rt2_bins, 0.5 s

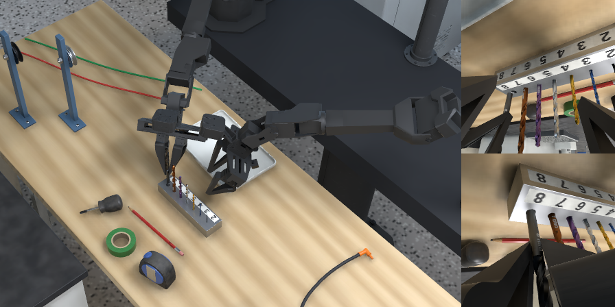R 593 -75 71, 51 39 -77, -59 81 2, 7. L 542 7 77, 51 -34 -79, 68 72 13, 66. Camera 1212 763 1383, -44 -46 -77, -75 66 3

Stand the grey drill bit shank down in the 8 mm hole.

0 131 130 125 129 129 127 247 128 128 128 128 128 128 1
